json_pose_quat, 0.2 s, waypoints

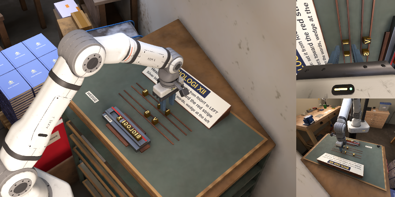R 596 -247 67, 0 0 -100, -91 41 0, 32. Camera -234 -567 1092, 60 29 -75, 44 -90 0
{"arm": {"position": [0.596, -0.247, 0.067], "rotation": [0.001, -0.543, 0.840, 0.000], "gripper": 0.032}}

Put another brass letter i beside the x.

{"arm": {"position": [0.596, -0.246, 0.062], "rotation": [0.000, -0.543, 0.840, 0.000]}}
